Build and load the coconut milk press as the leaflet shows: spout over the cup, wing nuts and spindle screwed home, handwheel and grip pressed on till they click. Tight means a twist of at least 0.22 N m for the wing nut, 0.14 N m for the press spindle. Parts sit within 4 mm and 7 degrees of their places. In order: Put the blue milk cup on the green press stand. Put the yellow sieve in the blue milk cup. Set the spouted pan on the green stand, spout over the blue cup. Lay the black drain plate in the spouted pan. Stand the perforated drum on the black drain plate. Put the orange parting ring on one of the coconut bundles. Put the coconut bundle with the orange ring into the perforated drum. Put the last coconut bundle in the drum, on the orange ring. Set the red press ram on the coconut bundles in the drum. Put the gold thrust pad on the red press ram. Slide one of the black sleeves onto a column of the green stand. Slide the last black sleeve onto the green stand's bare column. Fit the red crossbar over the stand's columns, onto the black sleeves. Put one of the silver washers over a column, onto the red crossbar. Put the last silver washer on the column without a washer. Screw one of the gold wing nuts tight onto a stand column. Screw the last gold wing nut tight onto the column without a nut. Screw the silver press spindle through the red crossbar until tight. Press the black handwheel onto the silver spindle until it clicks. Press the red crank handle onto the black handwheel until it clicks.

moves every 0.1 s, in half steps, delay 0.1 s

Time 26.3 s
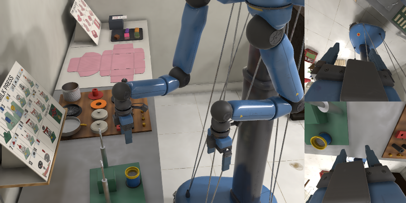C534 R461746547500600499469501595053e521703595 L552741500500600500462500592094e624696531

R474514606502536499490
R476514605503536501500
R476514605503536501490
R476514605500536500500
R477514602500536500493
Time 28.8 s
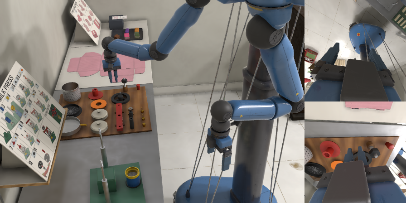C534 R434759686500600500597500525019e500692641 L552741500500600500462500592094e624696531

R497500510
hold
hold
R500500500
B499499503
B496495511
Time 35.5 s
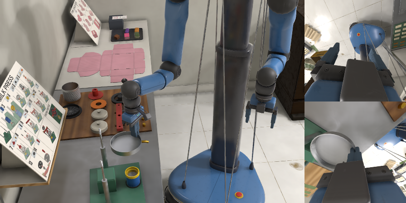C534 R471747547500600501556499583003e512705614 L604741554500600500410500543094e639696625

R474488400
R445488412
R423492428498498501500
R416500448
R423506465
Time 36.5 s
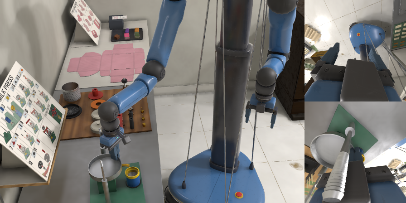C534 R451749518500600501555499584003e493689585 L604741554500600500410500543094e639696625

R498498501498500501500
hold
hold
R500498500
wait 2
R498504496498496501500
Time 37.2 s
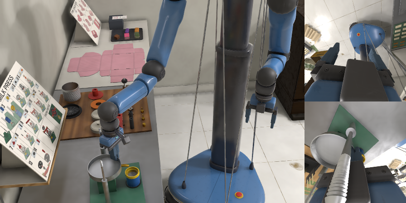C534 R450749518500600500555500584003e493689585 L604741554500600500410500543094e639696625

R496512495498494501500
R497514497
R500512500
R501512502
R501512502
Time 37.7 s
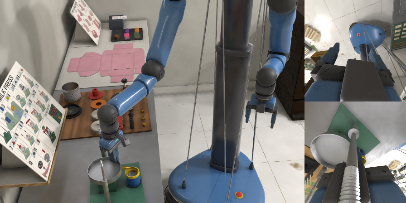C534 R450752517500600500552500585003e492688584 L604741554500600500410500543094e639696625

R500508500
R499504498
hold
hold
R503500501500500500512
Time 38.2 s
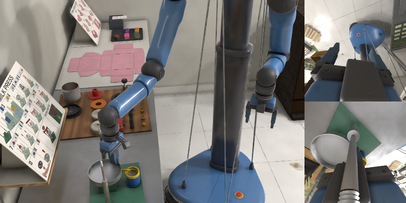C534 R450755517500600500552500585003e492688584 L604741554500600500410500543094e639696625

hold
hold
R500500500
R500496500
R500480500
R506462504
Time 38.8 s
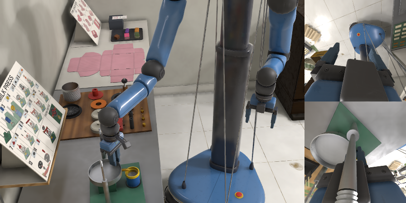C534 R450754517500600500552500585015e492688584 L604741554500600500410500543094e639696625

R528442517500504500500
R550434533500508500500
R561444559500512500500
R557462581502514499500
R531484597502516499500
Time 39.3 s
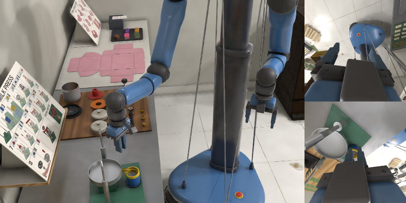C534 R459740524499600499557501582015e499695593 L604742554500600500410500543094e639696625

R501500608502516499500
R476512609502516499500
R458518604502516499500
R447522597502516499500
R441524593500516500500
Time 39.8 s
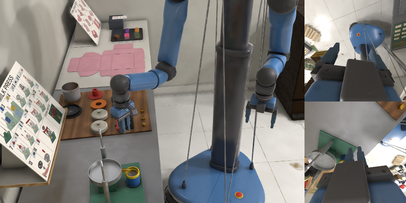C534 R458740552500600500569501573015e506704612 L604741554500600500410500543094e639696625

R438524592500516500500
R435526589502516499500
R432526588502516499500
R430526587501516502500
R429526585501516502500
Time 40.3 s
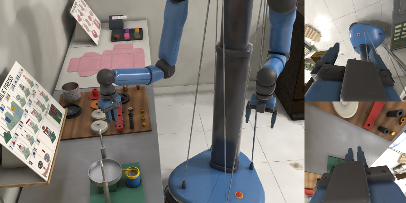C534 R441747577501600499579500561015e505705621 L604741554500600500410500543094e639696625

R427526586501516502500
R426526584503516501500
R426526584503516501500
R426524584501516502500
R426524584501516502500
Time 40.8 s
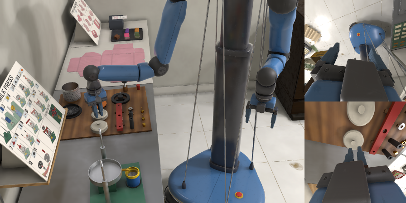C534 R422754600500600500587500549015e497704624 L604741554500600500410500543094e639696625

R427522586501514502500
R428520588501514502500
R430520587501516502500
R432518586500516500500
R439516579500514500500
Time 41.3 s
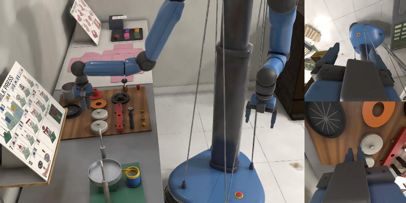C534 R402760623500600499594500535015e482698629 L604741554500600500410500543094e639696625

R450514568503512501500
R466512549503508501500
R479508528501506502500
R490504513
R495500504
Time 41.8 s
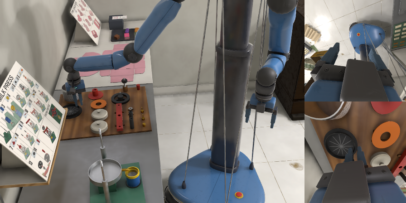C534 R391764639500600500597500526015e469690635 L604741554500600500410500543094e639696625

hold
hold
hold
R501518502
R502534504
R502532504
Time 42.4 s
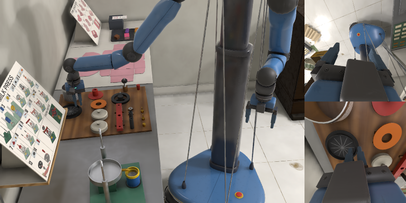C534 R390766640500600500597500526015e468689635 L604741554500600500410500543094e639696625

R501520502
R500510500
R500506500
hold
R502502499
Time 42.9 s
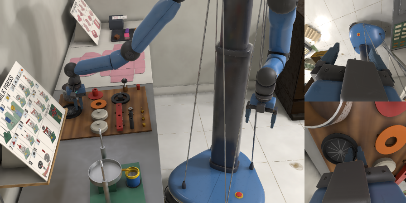C534 R390771640500600500597500526015e466688635 L604741554500600500410500543094e639696625

R500502500500500500484
hold
hold
hold
hold
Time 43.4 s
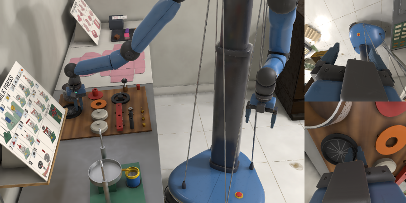C534 R390772640500600500597500526013e466688635 L604741554500600500410500543094e639696625

hold
hold
hold
R507482495
R515466485
R537460463500496500500
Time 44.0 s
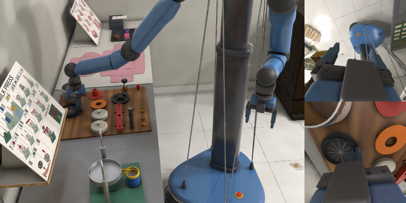C534 R391771640500600500597500526004e467689635 L604741554500600500410500543094e639696625

R558458442500494500500
R572462427500494500500
R576466421499494498500
R577470419499494498500
R575472420499494498500
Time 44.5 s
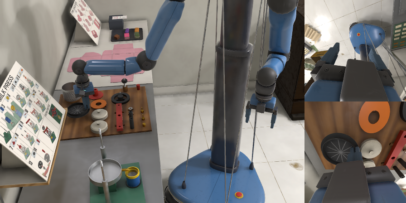C534 R406760624499600500595501530004e486700630 L604741554500600500410500543094e639696625

R575474420499492498500
R574476418499492498500
R576478417500494500500
R576480415500494500500
R576482415499494498500
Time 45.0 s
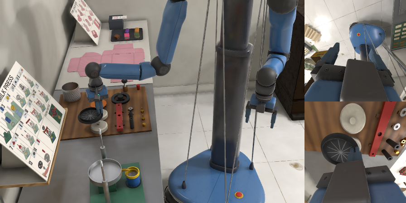C534 R427753602499600500593500536004e502705626 L604741554500600500410500543094e639696625

R574482416499494498500
R573484414497494499500
R572484412497492499500
R570486411500492500500
R569486409500494500500
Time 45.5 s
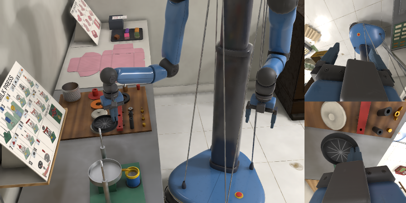C534 R447748579500600500591500542003e511706624 L604741554500600500410500543094e639696625

R568486407497494499500
R565488406497494499500
R562488403499494498500
R557488401499494498500
R551488397500492500500
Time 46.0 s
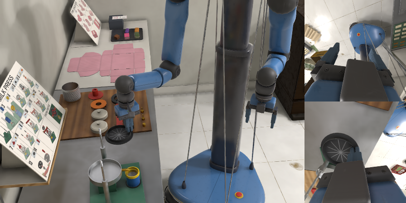C534 R465745554500600500588500547003e511705616 L604741554500600500410500543094e639696625

R540490393498492501500
R519492388497494499500
R494492390497494499500
R458494403498494501500
R428500419498494501500
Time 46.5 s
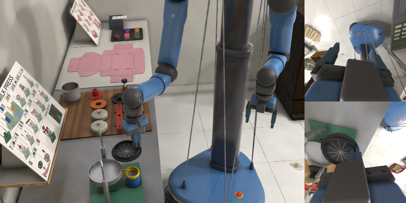C534 R473742526500600500585500552003e506699596 L604741554500600500410500543094e639696625

R416504443498494501500
R423506465498494501500
R442510480
R464510491498498501500
R483506496
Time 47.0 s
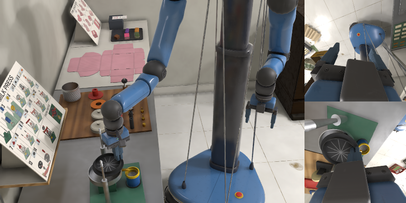C534 R454744512501600500583499557003e494686581 L604741554500600500410500543094e639696625

R493502499
hold
R497500499
hold
hold
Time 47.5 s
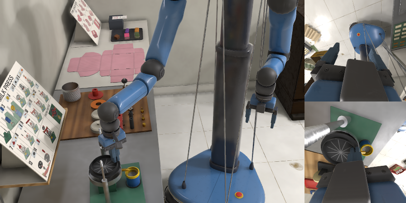C534 R452745511500600500582500557003e492685580 L604741554500600500410500543094e639696625

hold
R500506500
R499512498
R497514499
R497514499
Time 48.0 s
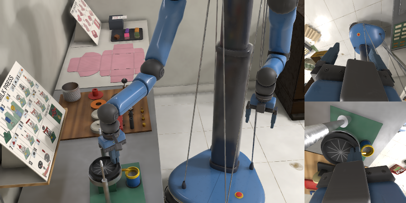C534 R452747511500600500582500557003e492685580 L604741554500600500410500543094e639696625

R499514498
R500514500
R500514500
R500516500
R500512500
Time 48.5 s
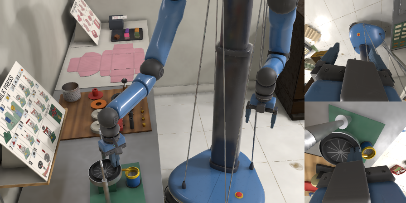C534 R451752511500600500582500557003e491684579 L604741554500600500410500543094e639696625

R500508500
R500504500
hold
hold
R497500499500500500510
R497500497500500500506
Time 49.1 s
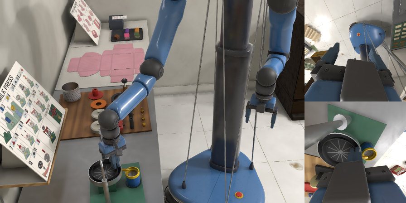C534 R451753510500600500582500557004e491684579 L604741554500600500410500543094e639696625

hold
hold
hold
R501496502
R504482505
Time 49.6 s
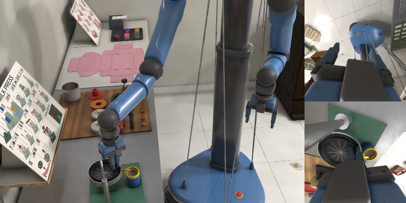C534 R451753510500600500582500557009e491683578 L604741554500600500410500543094e639696625

R511468511500496500500
R533458532500484500500
R552456559500472500500
R553462582502466499500
R544472597502464499500
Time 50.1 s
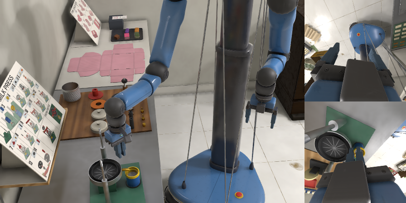C534 R458744519500600499573501568009e497691587 L604741554500600500410500543094e639696625

R522484606502462499500
R499494608502462499503
R479502608502464499500
R465508605502464499505
R455510602502462499500
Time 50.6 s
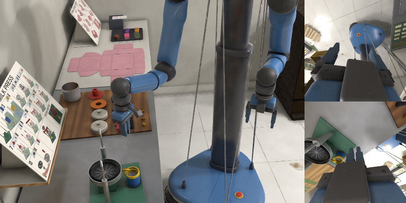C534 R460741548500600499546501589009e505703608 L604741554500600500410500543094e639696625

R449512598503462501507
R444512596503464501500
R442514595500464500500
R439514594500462500500
R439514594503462501503
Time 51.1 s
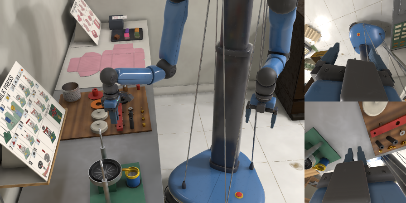C534 R445744574500600499512501599016e507705620 L604741554500600500410500543094e639696625

R436512593503464501500
R436512593501464502500
R436510593501462502500
R436508593503462501500
R436506593503464501500
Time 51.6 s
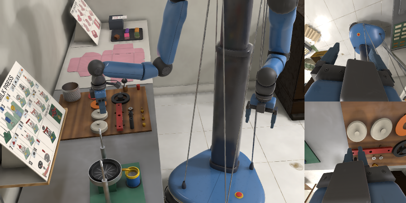C534 R428747599500600499477501597019e503705625 L604741554500600500410500543094e639696625

R435506594501464502500
R435504594501462502500
R436502593503462501500
R437502595503464501500
R437500595502464499500
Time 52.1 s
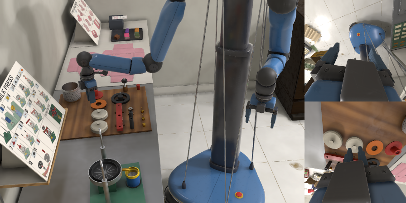C534 R411748624500600500445500584019e491702629 L604741554500600500410500543094e639696625

R437498595500462500500
R439498594501462502500
R441498593501464502500
R441498593503464501500
R446498585503468501500
